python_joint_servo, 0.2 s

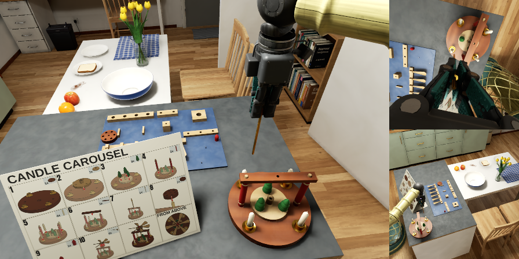R joints 142 70 48 121 107 89 -42, 581 -388 347, 1 0 -100, -100 6 -1, 6. Torso joints 742. Base. Camera 158 -214 698, 73 -3 -69, -8 -100 -4
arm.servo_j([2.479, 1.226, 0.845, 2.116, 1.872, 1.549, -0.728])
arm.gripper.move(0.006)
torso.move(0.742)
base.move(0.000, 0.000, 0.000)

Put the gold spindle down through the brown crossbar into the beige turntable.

arm.servo_j([2.547, 1.344, 0.829, 2.168, 1.849, 1.644, -0.735])
arm.gripper.move(0.004)
